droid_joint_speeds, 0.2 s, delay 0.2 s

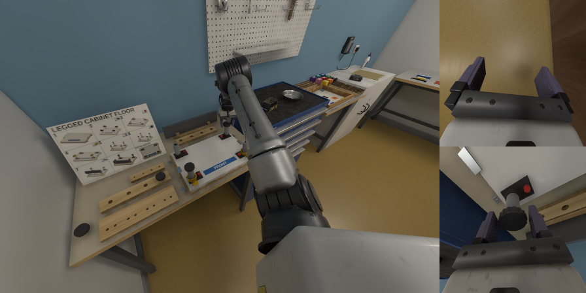R joints -39 124 -62 69 20 49 166, 189 -828 966, 0 0 -100, 96 28 0, 56. L joints 24 -11 138 48 6 9 140, 75 360 392, -31 44 -84, 93 31 -19, 94. Torso joints 337. Base. Head -85 44. Camera 167 -82 1491, 6 -72 -69, -100 -9 0

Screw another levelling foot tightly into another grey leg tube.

[0.37, -0.10, 0.05, -0.01, -0.62, -0.04, -1.46, 0.41, 0.00, 0.00, 0.00, 0.00, 0.00, 0.00, 0.00, 0.00, 0.000, 0.000, 0.000, 0.00, 0.00, 0.00]
